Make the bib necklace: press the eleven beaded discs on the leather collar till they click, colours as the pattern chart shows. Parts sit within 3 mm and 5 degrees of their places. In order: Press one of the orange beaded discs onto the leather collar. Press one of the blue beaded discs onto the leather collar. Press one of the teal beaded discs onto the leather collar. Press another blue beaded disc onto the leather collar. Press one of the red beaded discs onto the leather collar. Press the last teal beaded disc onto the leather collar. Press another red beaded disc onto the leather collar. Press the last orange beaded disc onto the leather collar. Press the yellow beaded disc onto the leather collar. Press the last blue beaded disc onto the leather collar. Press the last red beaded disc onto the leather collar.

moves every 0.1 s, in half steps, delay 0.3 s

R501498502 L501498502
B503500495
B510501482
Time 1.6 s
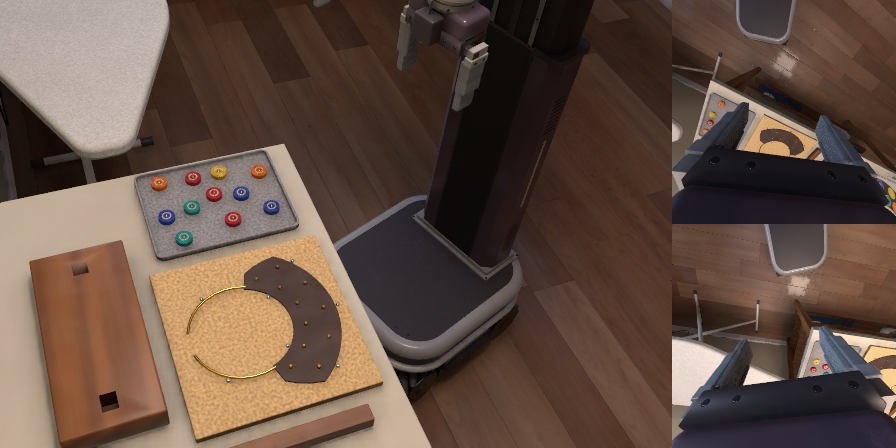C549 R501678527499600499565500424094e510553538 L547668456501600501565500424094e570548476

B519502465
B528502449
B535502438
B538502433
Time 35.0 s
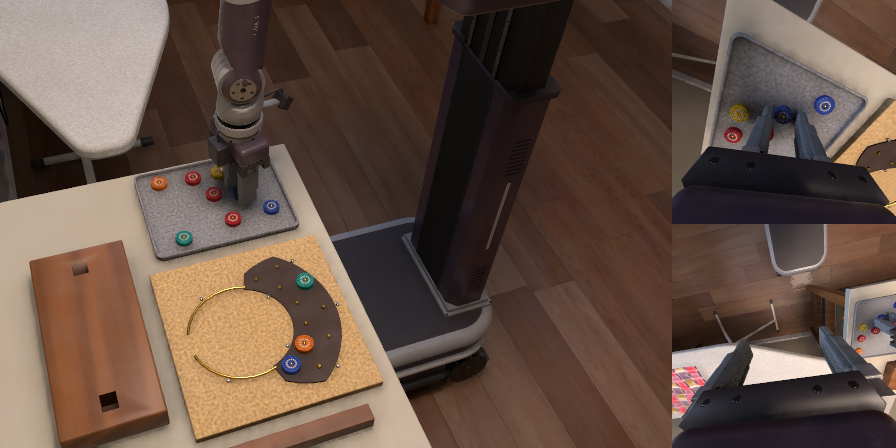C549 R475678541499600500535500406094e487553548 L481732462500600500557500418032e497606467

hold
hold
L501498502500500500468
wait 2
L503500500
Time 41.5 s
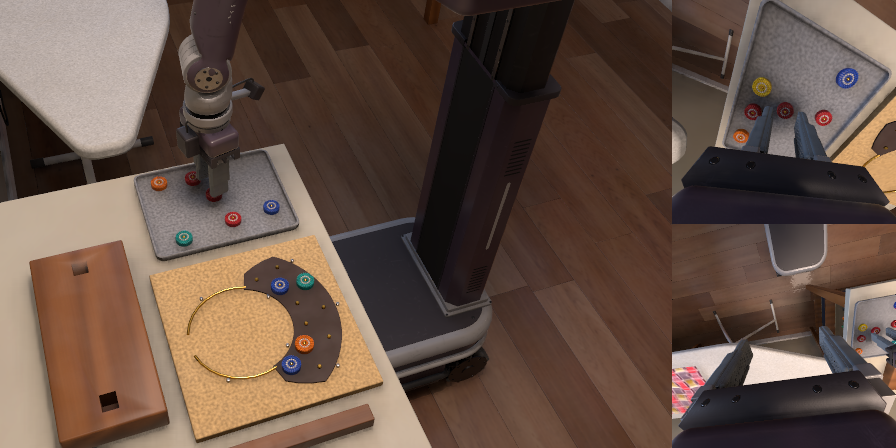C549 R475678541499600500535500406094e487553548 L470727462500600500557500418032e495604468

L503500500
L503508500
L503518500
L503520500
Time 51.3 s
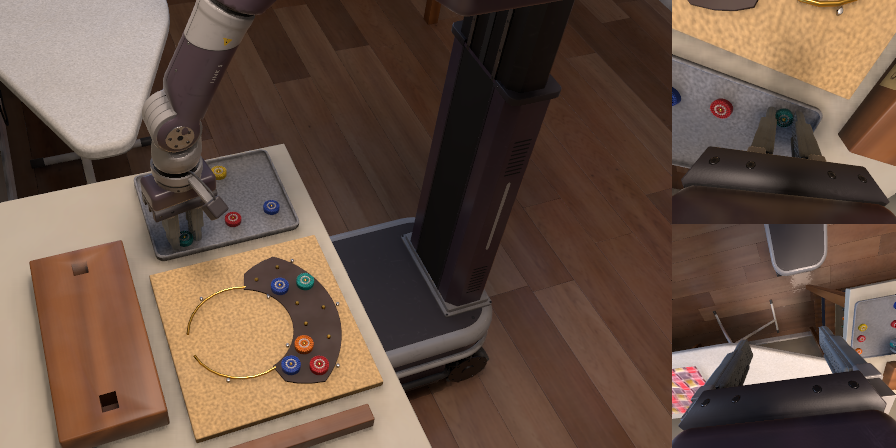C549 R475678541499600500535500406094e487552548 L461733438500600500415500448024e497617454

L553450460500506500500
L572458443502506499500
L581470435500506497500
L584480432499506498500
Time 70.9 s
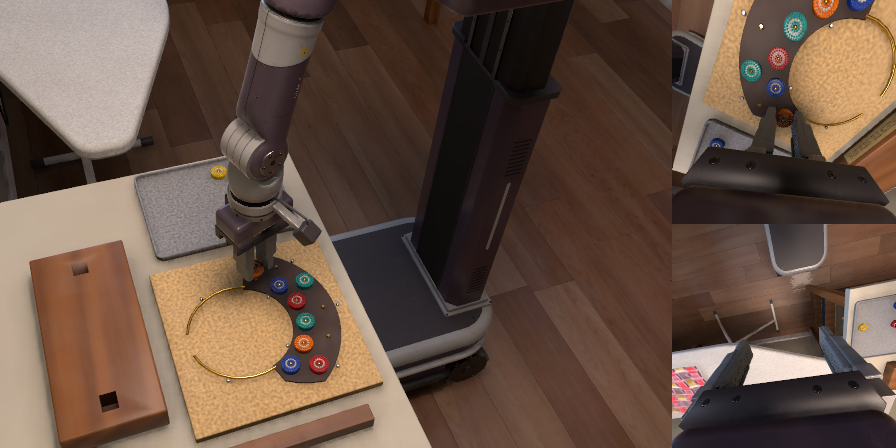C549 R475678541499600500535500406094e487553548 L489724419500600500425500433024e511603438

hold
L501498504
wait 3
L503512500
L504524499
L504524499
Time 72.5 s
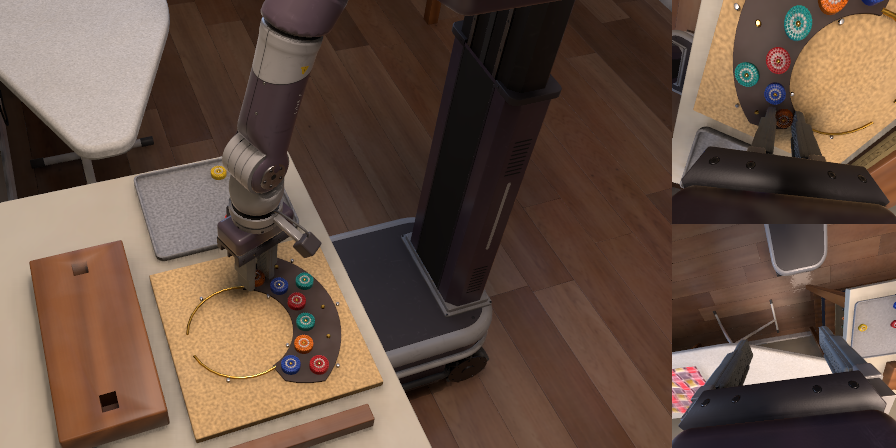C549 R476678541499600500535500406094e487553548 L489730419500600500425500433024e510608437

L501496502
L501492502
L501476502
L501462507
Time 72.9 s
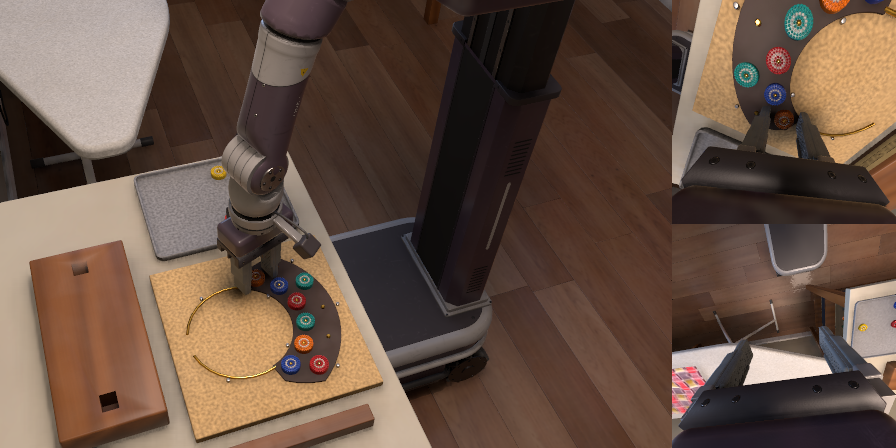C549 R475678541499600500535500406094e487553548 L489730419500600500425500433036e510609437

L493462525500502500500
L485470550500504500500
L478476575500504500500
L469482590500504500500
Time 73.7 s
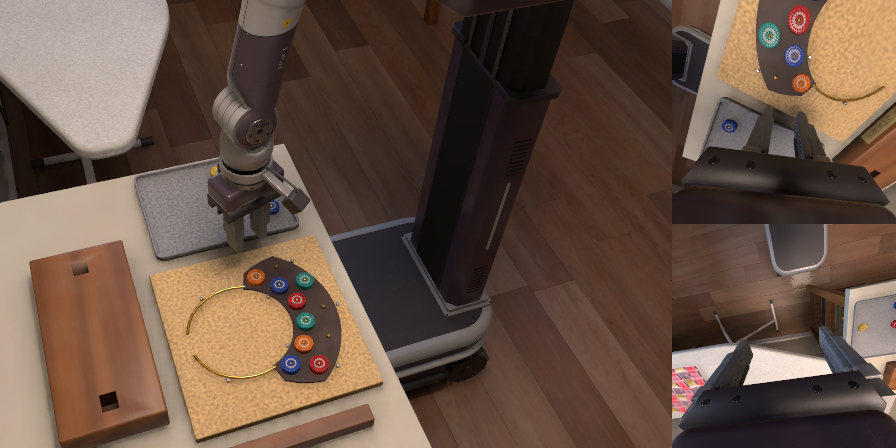C549 R475678541499600500535500406094e487553548 L484721435500600499423500436031e504598450

L467506600503506500500
L467510597501506502500
L473512582501504502500
L480516565501504502500
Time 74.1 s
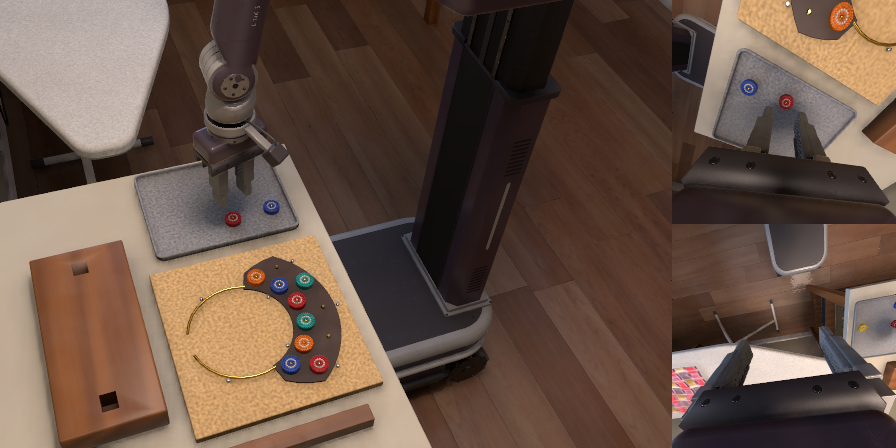C549 R475678541499600500535500406094e487553548 L477721456500600500421500439031e498598465

L487518546
L494518529
L496512514501502502500
L500510503
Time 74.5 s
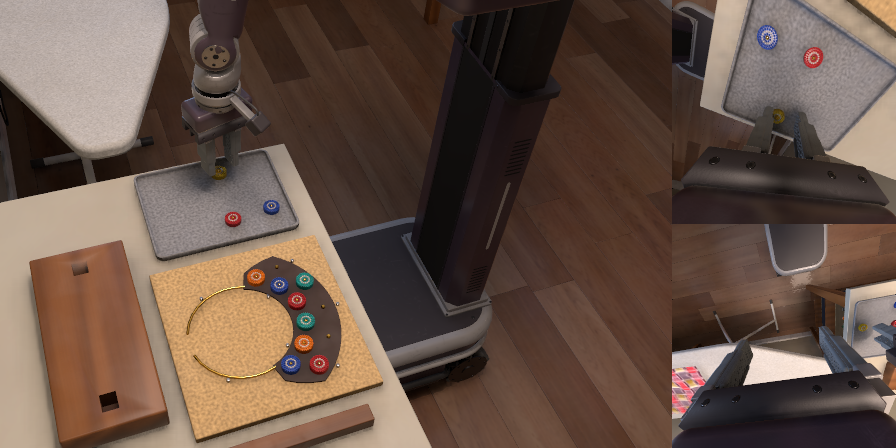C549 R475678541499600500535500406094e487553548 L472723470500600499419500441031e495600474

L500504500
L500500500500500500500
hold
hold
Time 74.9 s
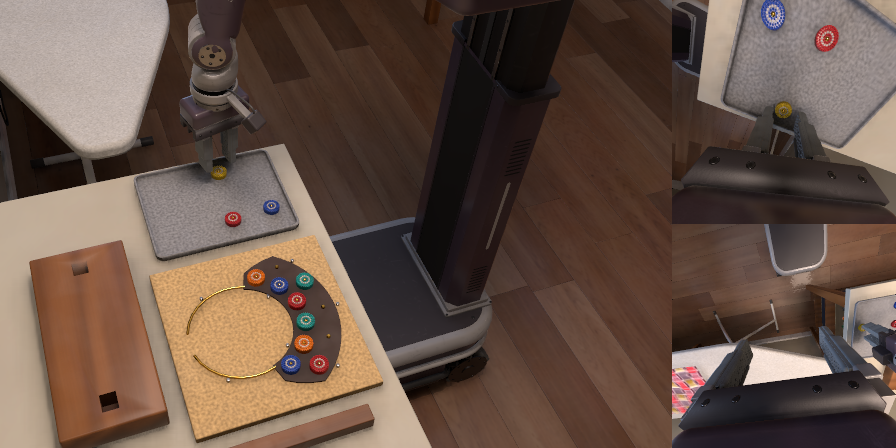C549 R475678541499600500535500406094e487553548 L471727474500600500418500442031e494603477

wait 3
L504498499
hold
hold
L500500500
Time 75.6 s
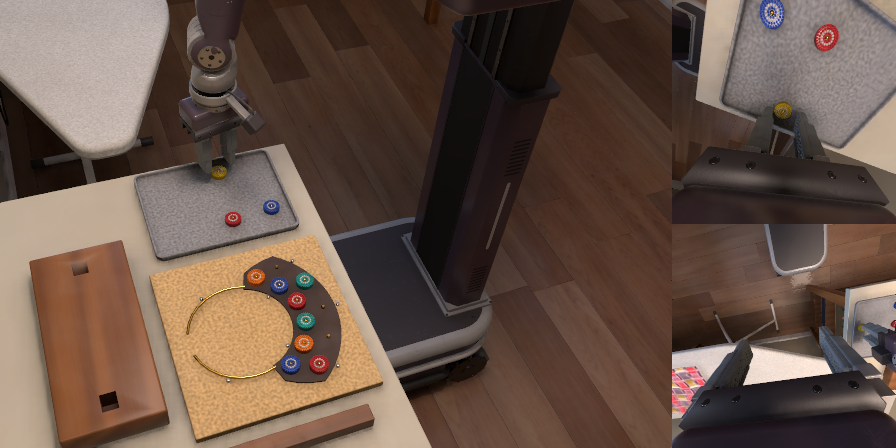C549 R475678541499600500535500406094e487553548 L471727474500600500418500442031e494603477

hold
L501504502
L503514503
L504520502
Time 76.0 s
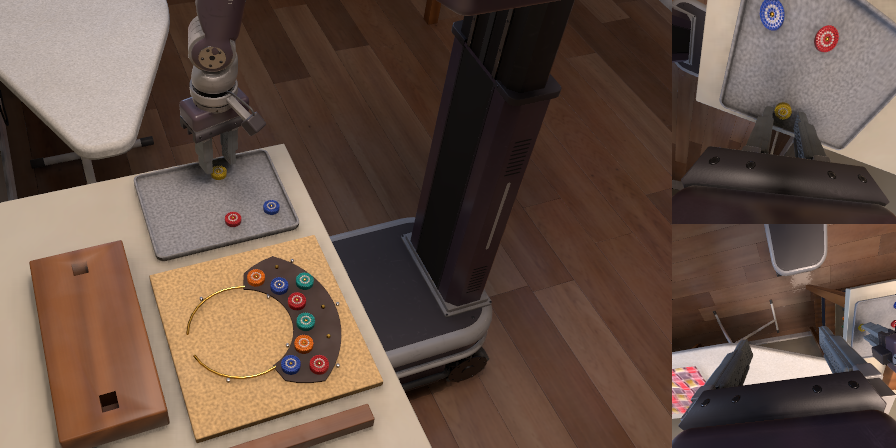C549 R475678541499600500535500406094e487553548 L471727474500600500418500442031e494604476

L503518500
L501514502
L501510502
L503506500
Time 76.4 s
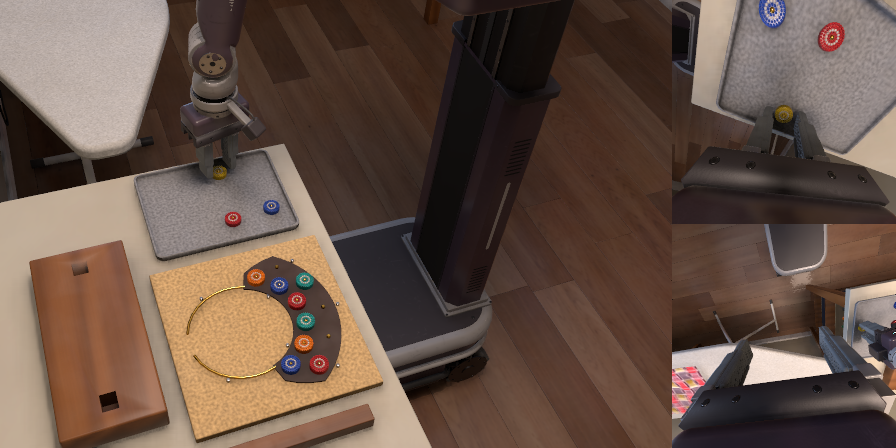C549 R475678541499600500535500406094e487553548 L471731474500600500418500442031e494607477

hold
hold
hold
L501498502500500500469
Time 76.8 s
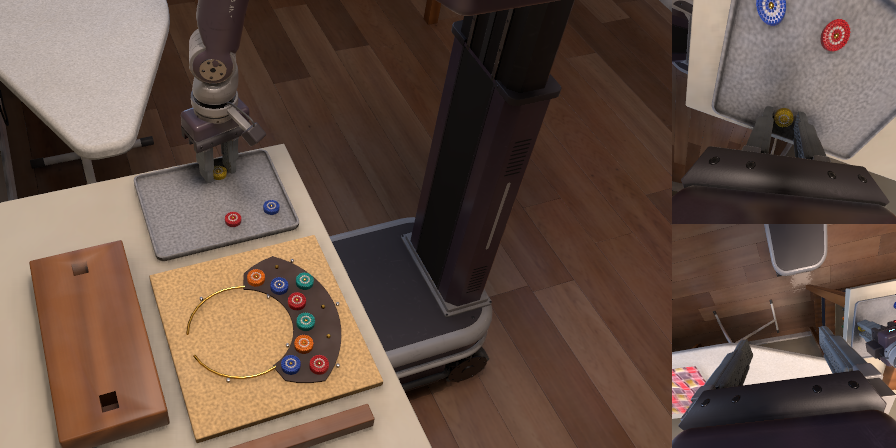C549 R475678541499600500535500406094e487553548 L471733474500600500418500442031e494609477

hold
hold
hold
L503490500
L503472500
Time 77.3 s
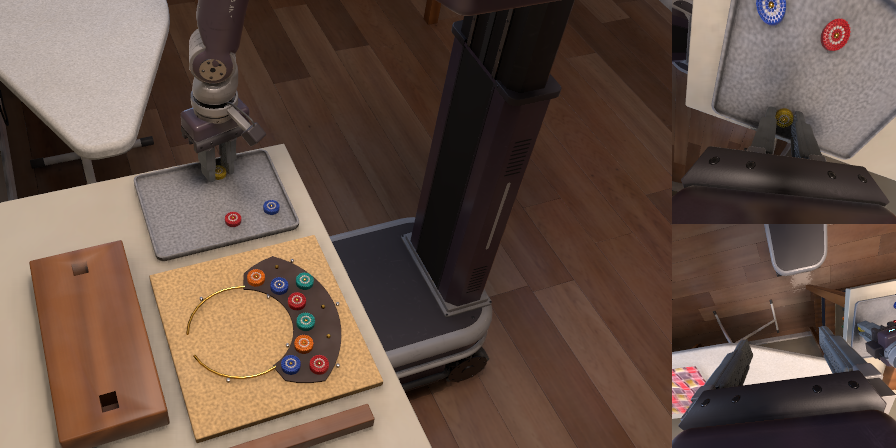C549 R475678541499600500535500406094e487553548 L471732474500600500418500442024e494609477

L508460488500494500500
L519458467500484500500
L534462444502476499500
L545468424502472499500
L550472411499472498500
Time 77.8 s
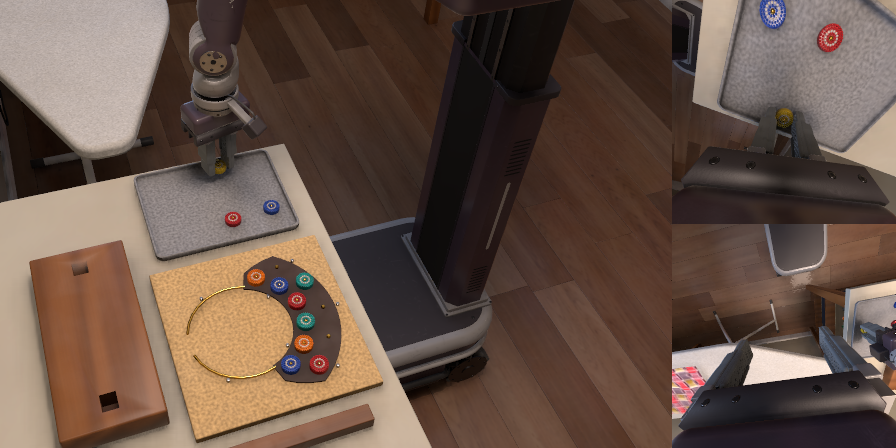C549 R475678541499600500535500406094e487553548 L472727472499600500420499440024e495602474

L555478410499472498500
L555482410499472498500
L553486412499474498500
L552490410499474498500
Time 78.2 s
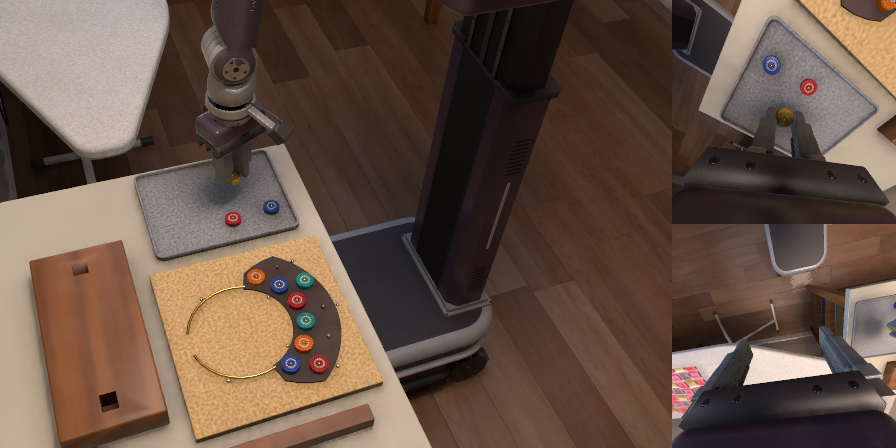C549 R475678541499600500535500406094e487553548 L481720456500600500433500425024e501595461

L555494410499472498500
L552498410499472498500
L552500410499474498500
L553504412499472498500
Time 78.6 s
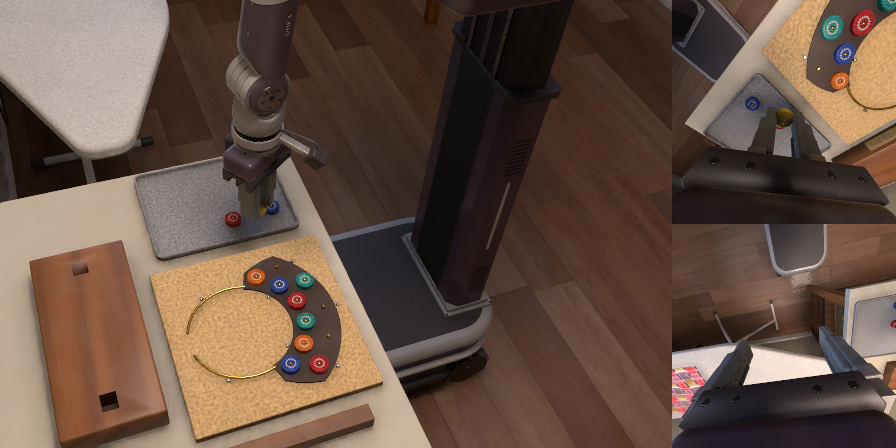C549 R475678541499600500535500406094e487553548 L491718438500600501449500414024e509593446

L552504410497472500500
L553506412497472500500
L552506410497472500500
L548508418499474498500
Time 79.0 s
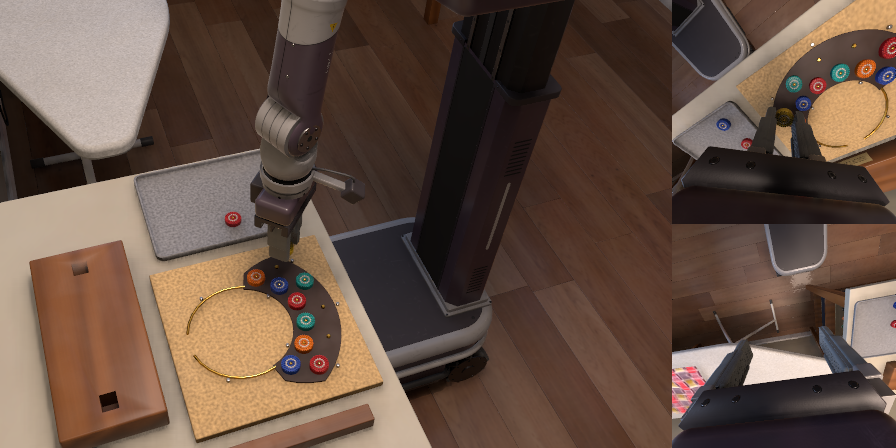C549 R475678541499600500535500406094e487553548 L502718419500600501467501405024e518595433

L540510431499474498500
L530512453499478498500
L521516469498484501500
L511514485498490501500
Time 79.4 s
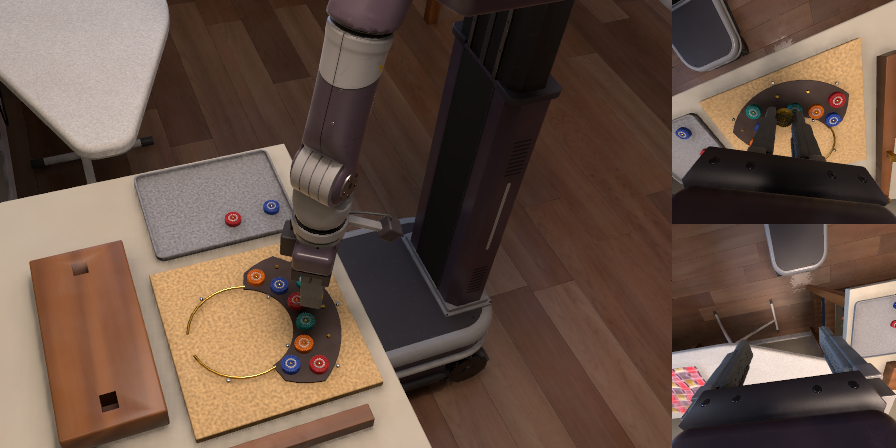C549 R475678540499600500535500406094e487553548 L511720403500600501484501401024e526598426

L503510495
L501506502
hold
hold
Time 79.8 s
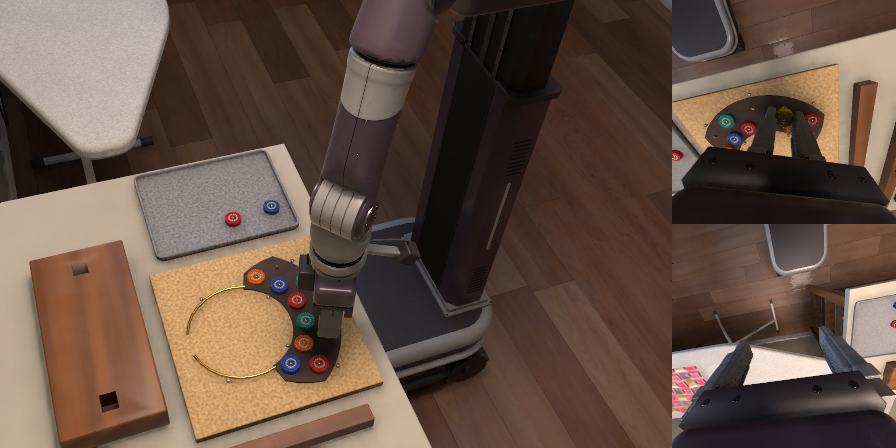C549 R475678540499600500535500406094e487553548 L515723396500600500496500400024e530602421

L501498502
hold
L501504502
L501518504
L502524506
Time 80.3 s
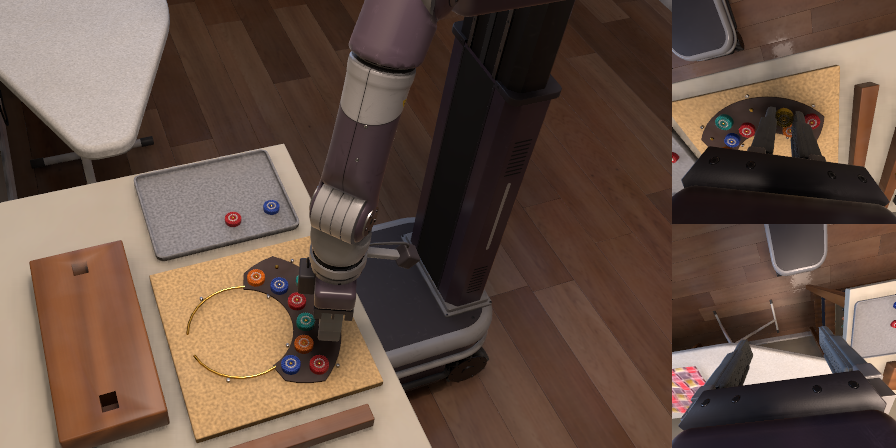C549 R475678540499600500535500406094e487553548 L515724395500600500497500400024e530604421

L501518504
L501512502
L501512502
L501510502
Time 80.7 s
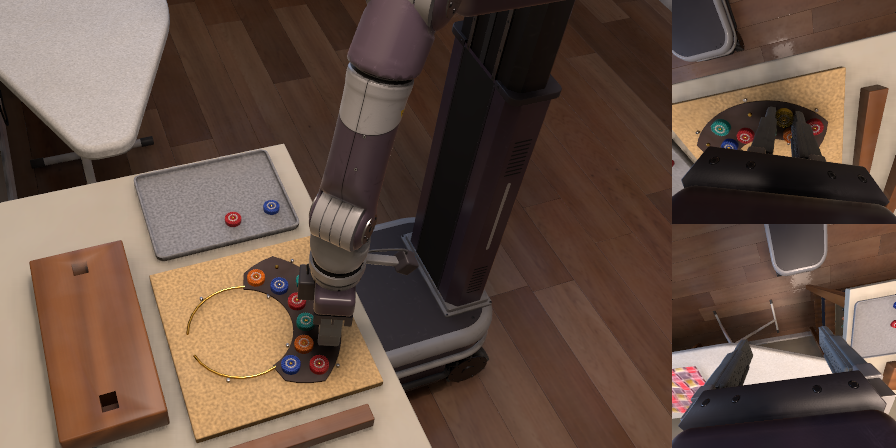C549 R475678540499600500535500406094e487553548 L515728396500600500497500400024e530607421

hold
hold
hold
L501506502500500500514
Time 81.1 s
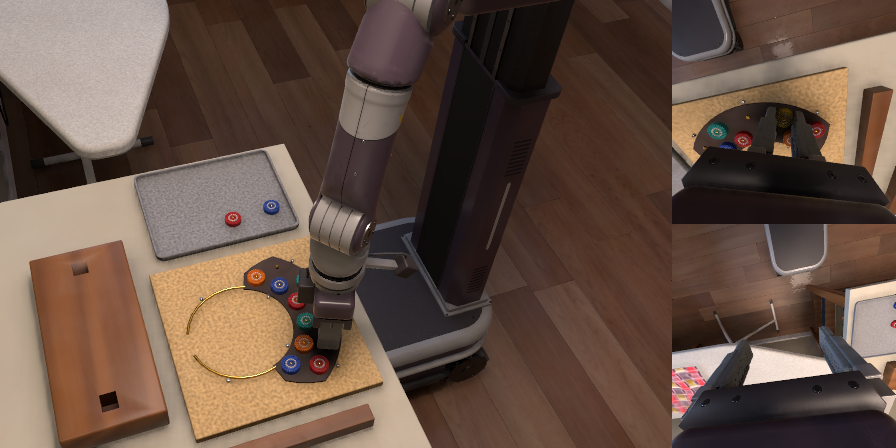C549 R476678541499600500535500406094e487553548 L515730396500600500497500400024e530609421

L501504502500500500508
L501500502
L501490502
L503476503
L500462506
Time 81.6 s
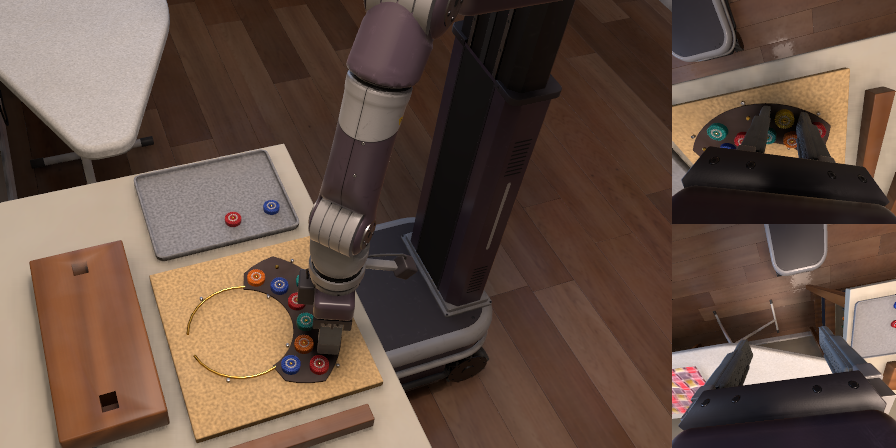C549 R475678541499600500535500406094e487553548 L515731396500600500497500400032e530609421

L491462529500494500500
L482470555500486500500
L473478582500482500500
L464482600500482500500
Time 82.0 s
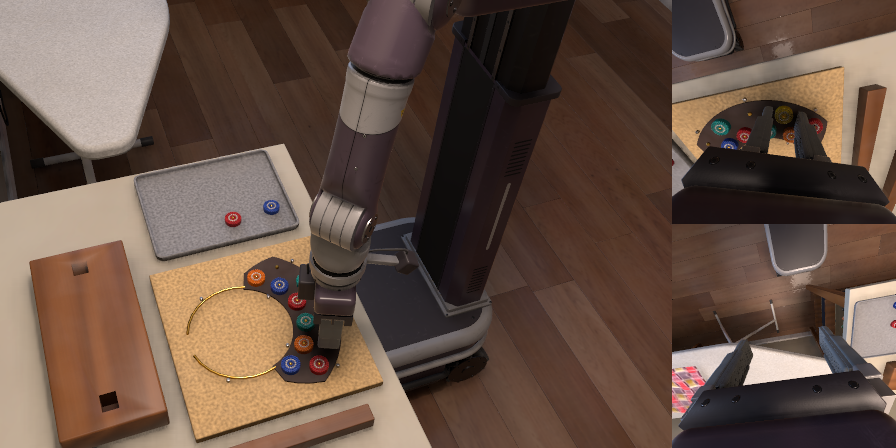C549 R475678540499600500535500406094e487553548 L515727396500600500497500400032e530605421

L461486608502484499500
L462492609503484500500
L464498611501484502500
L462502609501482502500
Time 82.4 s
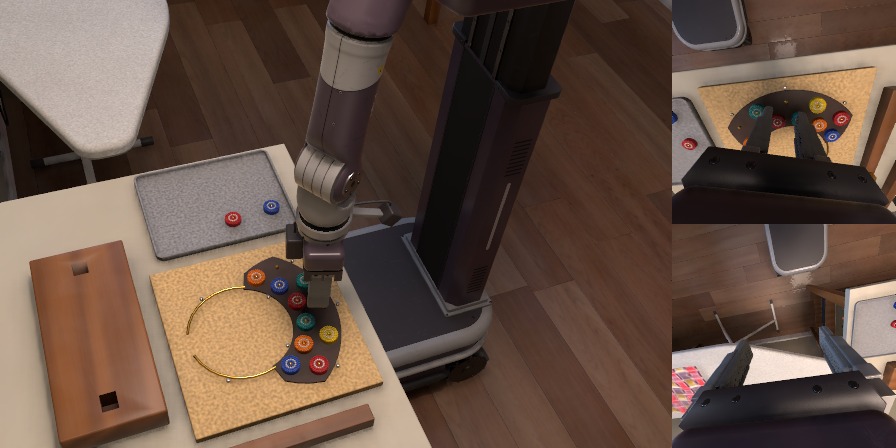C549 R475678541499600500535500406094e487553548 L509721414500600499509499400032e520596432

L461506608501482502500
Re499500498 L464510605502484499500e462510581
Re497500497 L468512591502484499500e477516578
L473514573500484500500e481518564
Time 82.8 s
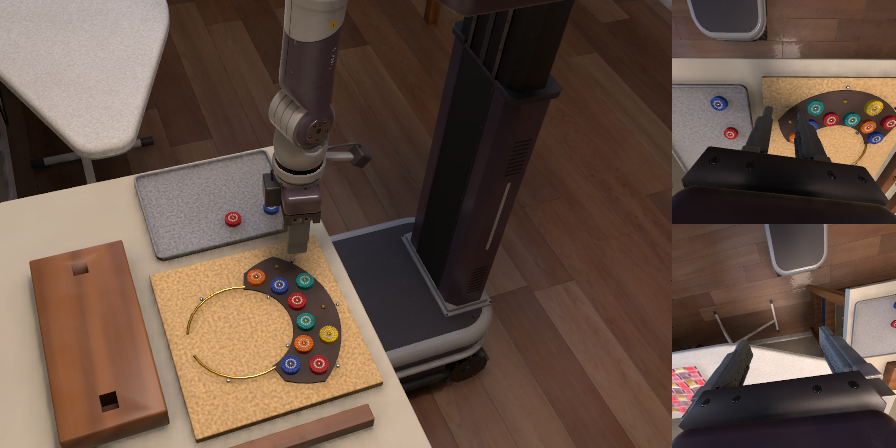C549 R475678541499600500535500406094e487553548 L502721433500600499520499402032e512595442

Re499500498 L485518550500488500500e488520542
L489518530500492500500e492522528
Re500502500 L493514514e502516514
L500510506e501512504
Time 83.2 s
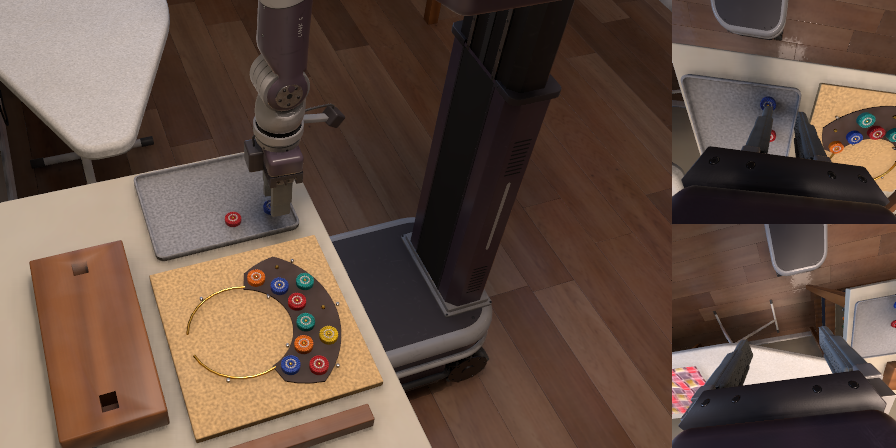C549 R475678541499600500535500406094e487552547 L495724452500600500532500405032e506597457

Le500506500
hold
hold
L501508504
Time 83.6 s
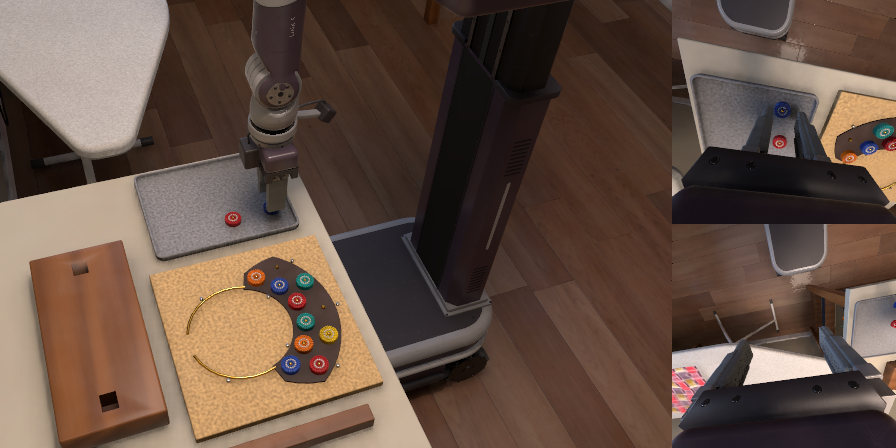C549 R475678541499600500535500406094e487553548 L494727455501600500535500406032e505601460

L502520506
L501522504
L501516502
L501512502
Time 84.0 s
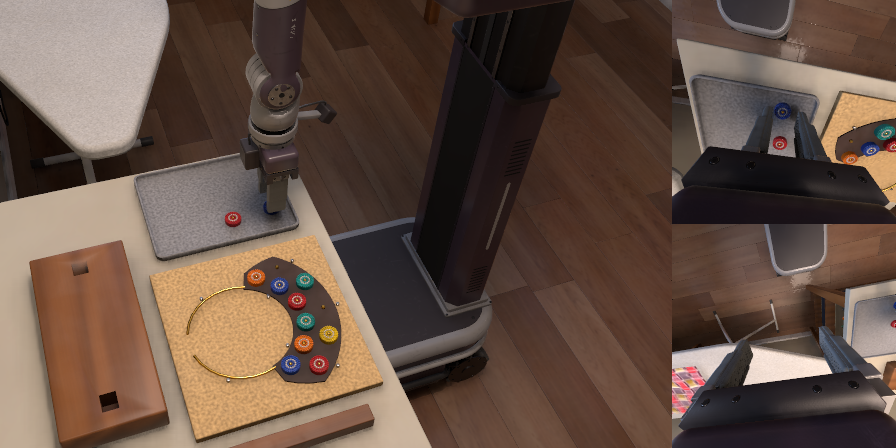C549 R475678541499600500535500406094e487552548 L494728456500600500535500406032e505601461

Re499500498 L501508502e507512502
hold
hold
hold
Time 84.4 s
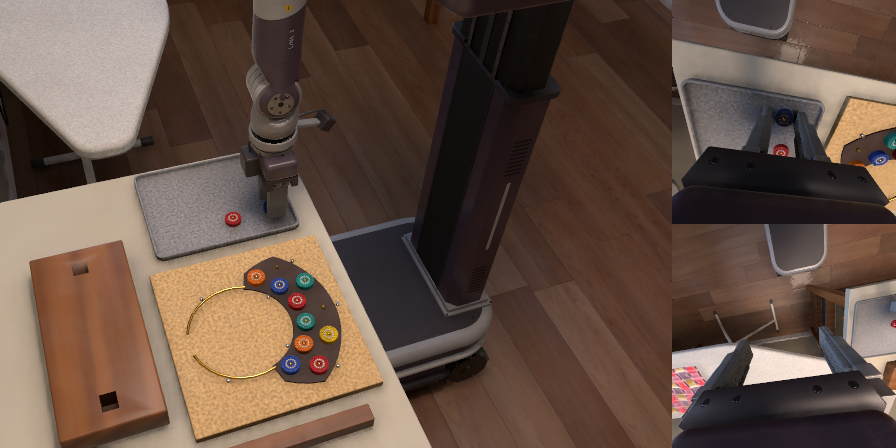C549 R475678541499600500535500406094e487553548 L494732456501600500535500406032e505606461

L503500500500500500468
hold
hold
hold
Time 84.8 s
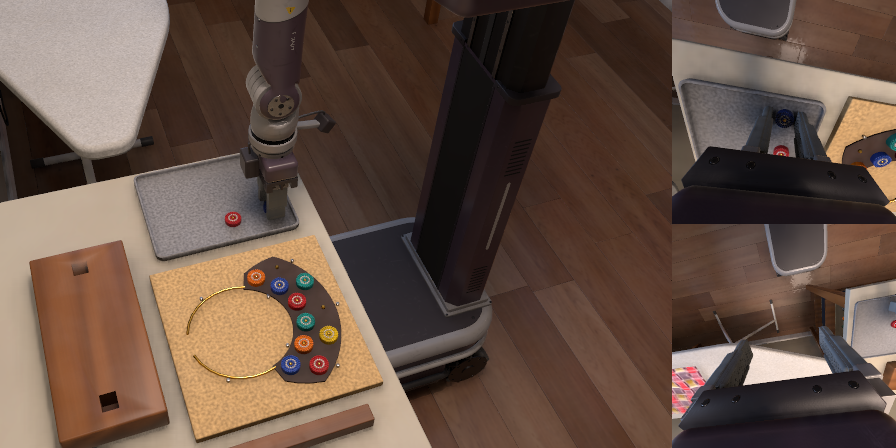C549 R475678541499600500535500406094e487553548 L494732456500600500535500406030e506606461

L501490502
L501472502
L508456488
L518444463
L527446434
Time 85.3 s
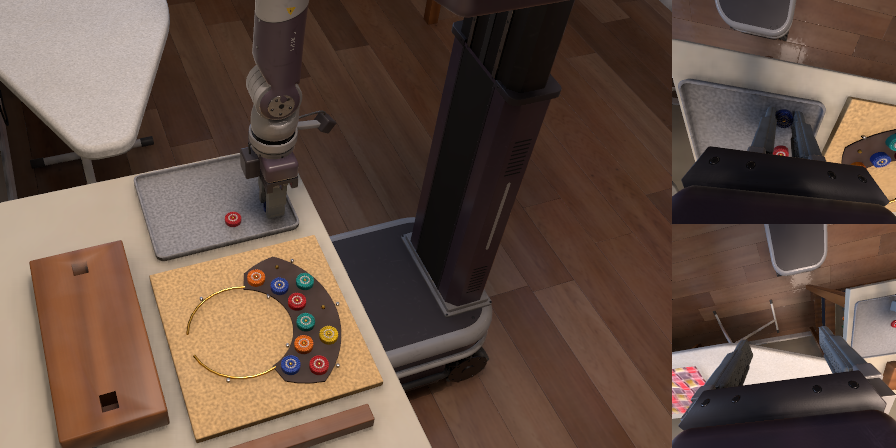C549 R475678541499600500535500406094e487553548 L494732456500600500535500406024e506606461

L538456409
L543474397
L545486393
L546496394
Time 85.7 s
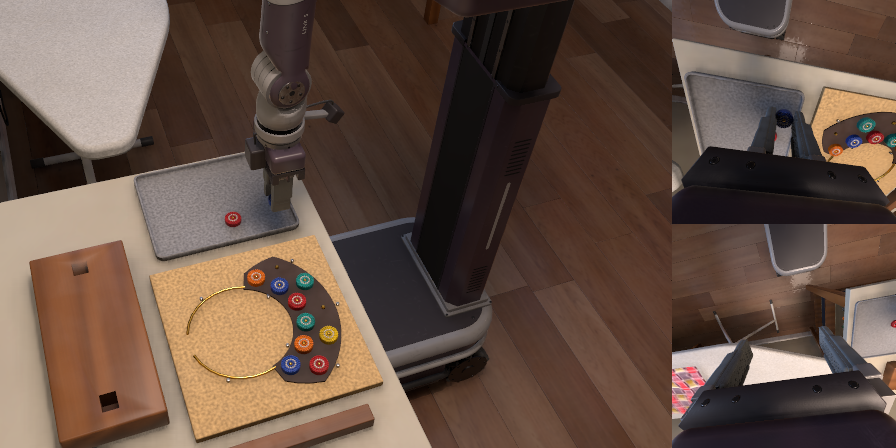C549 R475678541499600500535500406094e487553548 L496722449500600500535500406024e509596456

L546502394
L541508404
L536514419
L526516441
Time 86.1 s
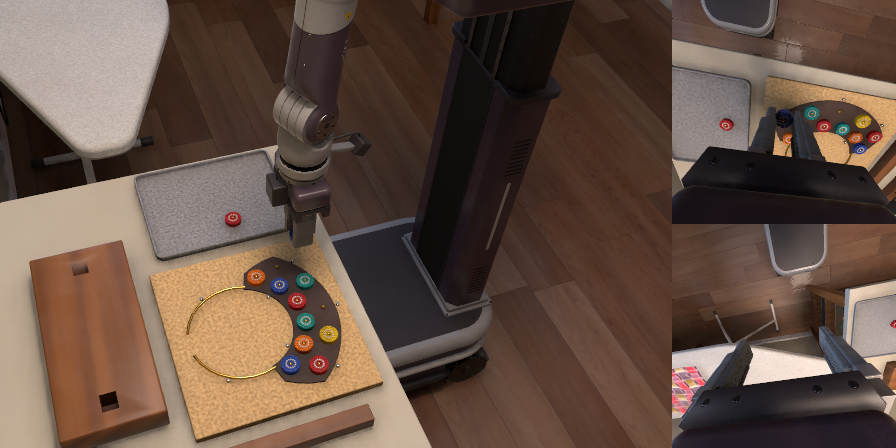C549 R475678541499600500535500406094e487553548 L505718428500600501535501406024e519594440

L517518462
L509516479
L505510493
L503506500
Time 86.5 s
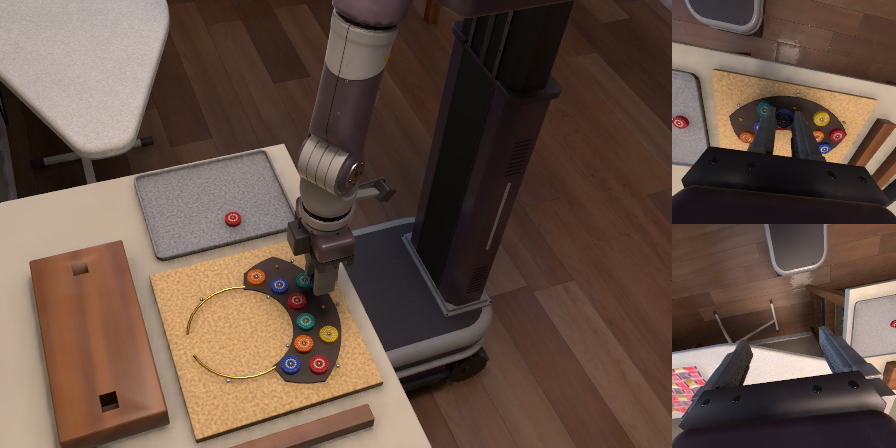C549 R475678540499600500535500406094e487552548 L512721411500600501535501406024e527598430

hold
hold
hold
hold
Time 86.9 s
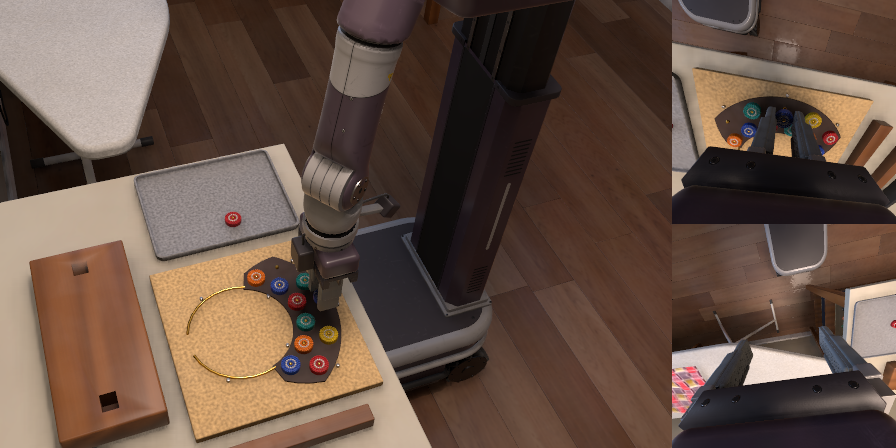C549 R475678541499600500535500406094e487553548 L513724408500600500535500406024e528602429

hold
L498496504
hold
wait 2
L504512502
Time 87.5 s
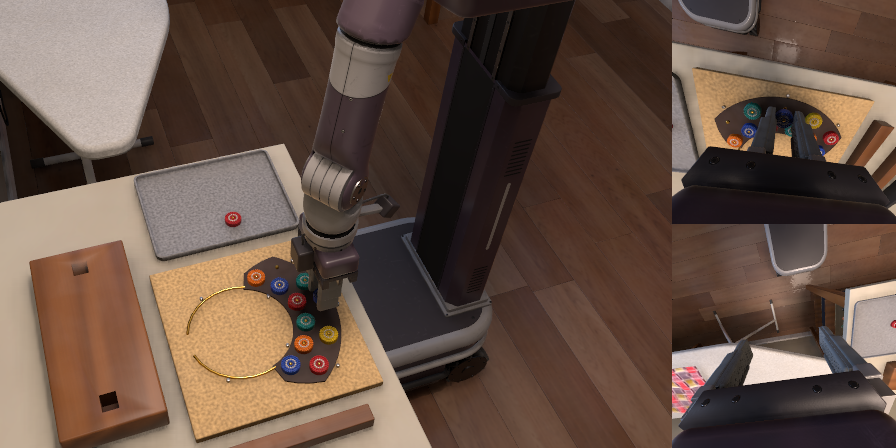C549 R475678540499600500535500406094e487553548 L513724408500600500535500406024e527602429

L507524502
L507524502
L503516500
L501512502
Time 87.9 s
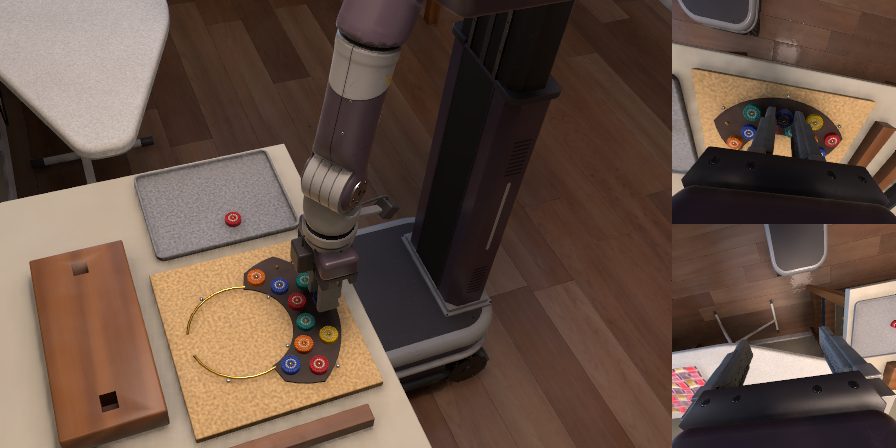C549 R475678541499600500535500406094e487552548 L513726408500600501535500406024e527602429

L501510502
L501508504
hold
hold
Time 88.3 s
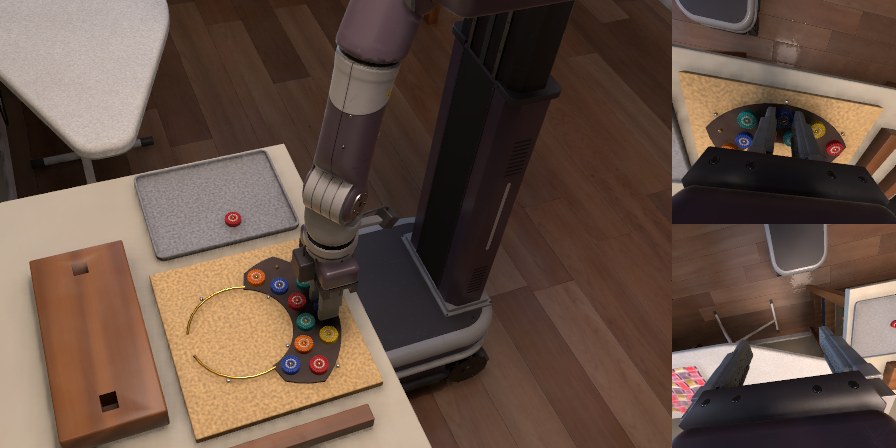C549 R475678540499600500535500406094e487552548 L514730408500600500535500406024e527607428

hold
L501504504500500500515
L501502504500500500507
L500496500
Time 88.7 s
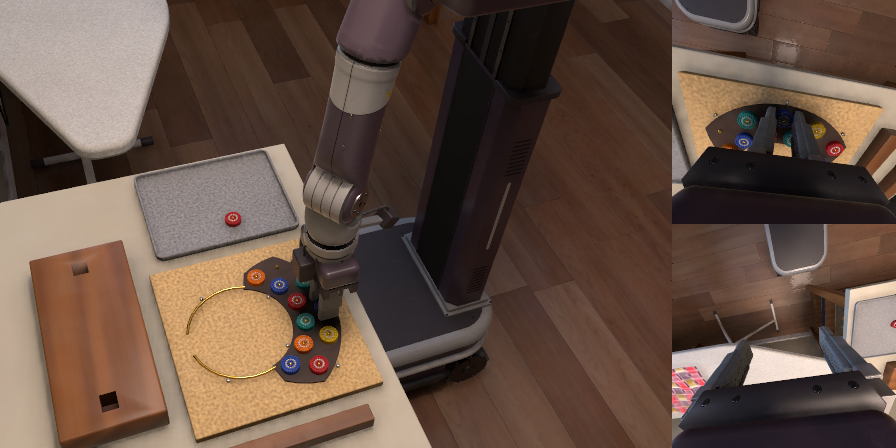C549 R475678541499600500535500406094e487553547 L514730408500600500535500406024e527607428

L501490502
L503476503
L500464506
L484462524500494500500
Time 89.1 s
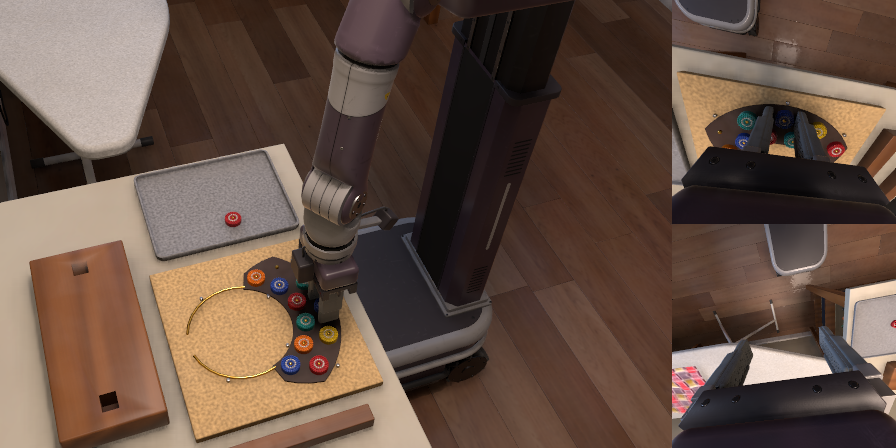C549 R475678540499600500535500406094e487553548 L513730408500600500535500406031e527607428

L464468547500490500500
L444476570500488500500
L433482587500486500500
L428490594501486502500
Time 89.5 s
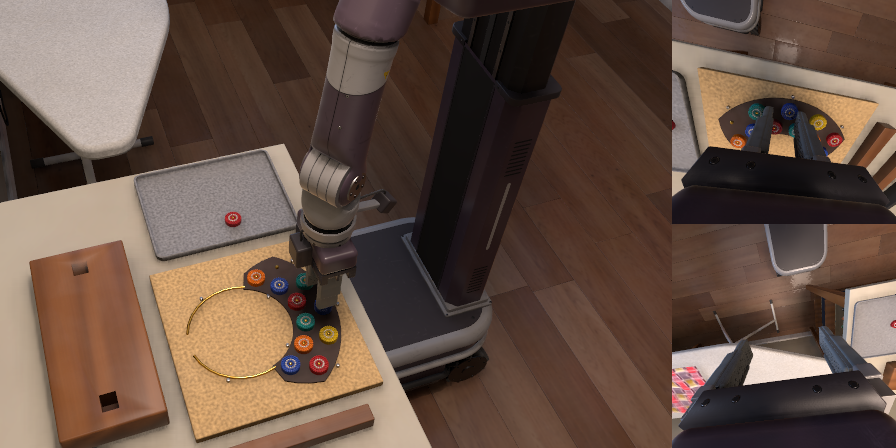C549 R476678540499600500535500406094e487552548 L511724411500600500538500407031e526601430

L426496595501486502500
L426502595501488502500
L428506594503488500500
Re499500498 L439512579503486500500e464522560
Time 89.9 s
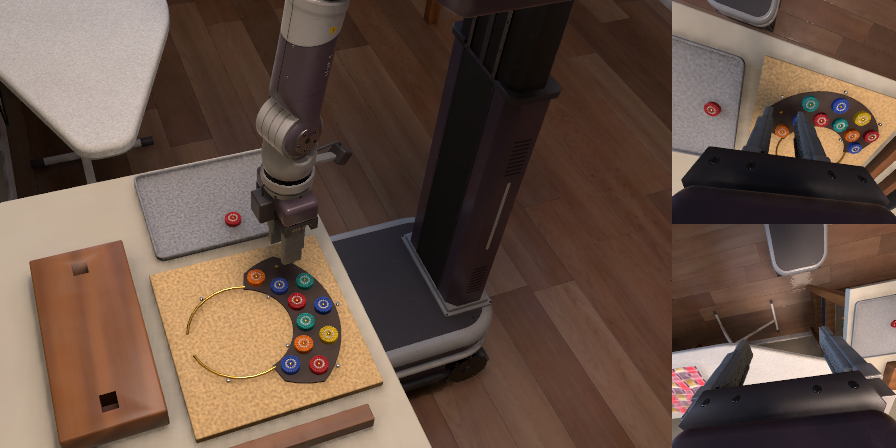C549 R475678541499600500535500406094e487553548 L497721428500600499546499411031e516597441

L451516563501488502500
L467518544501492502500
L481518527501494502500
L491514513
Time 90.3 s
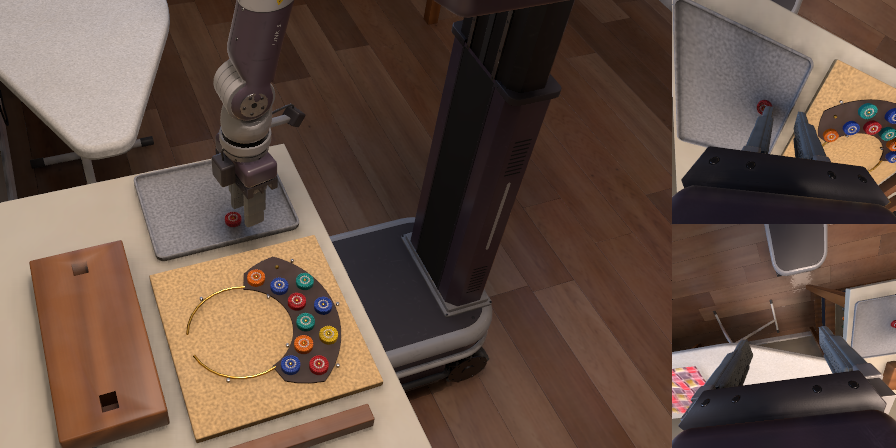C549 R475678541499600500535500406094e487552547 L482723446501600499556499417031e505601457

L498510504
hold
hold
L501498502
